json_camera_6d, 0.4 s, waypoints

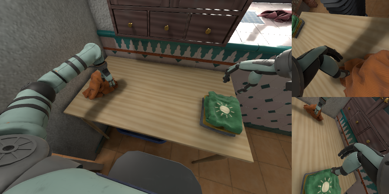R 298 -41 360, 2 58 81, -43 -73 53, 41, tips 13 12 104, 17 66 105, 3 66 105. L -247 -91 678, -31 35 88, -77 -64 -2, 40, tips 13 -13 105, 18 -65 105, 4 -66 105. Base. Head 15 48. Camera 1368, -3 -58 -81
{"right": {"position": [0.298, -0.041, 0.360], "rotation": [-0.904, 0.360, -0.231, -0.427, -0.731, 0.533], "gripper": 0.041, "thumb": [0.013, 0.012, 0.104], "index": [0.017, 0.066, 0.105], "middle": [0.003, 0.066, 0.105]}, "left": {"position": [-0.247, -0.091, 0.678], "rotation": [-0.555, 0.687, -0.469, -0.770, -0.637, -0.023], "gripper": 0.040, "thumb": [0.013, -0.013, 0.105], "index": [0.018, -0.065, 0.105], "middle": [0.004, -0.066, 0.105]}, "base": [0.000, 0.000, 0.000], "head": [0.262, 0.839]}

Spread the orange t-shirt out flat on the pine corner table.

{"right": {"position": [0.298, -0.041, 0.360], "rotation": [-0.904, 0.360, -0.232, -0.427, -0.731, 0.532], "gripper": 0.041, "thumb": [0.013, 0.013, 0.104], "index": [0.017, 0.066, 0.105], "middle": [0.003, 0.066, 0.105]}, "left": {"position": [-0.244, -0.056, 0.728], "rotation": [-0.598, 0.664, -0.449, -0.739, -0.673, -0.011], "gripper": 0.040, "thumb": [0.013, -0.013, 0.105], "index": [0.018, -0.065, 0.105], "middle": [0.004, -0.065, 0.105]}, "base": [0.000, 0.000, 0.000], "head": [0.261, 0.839]}
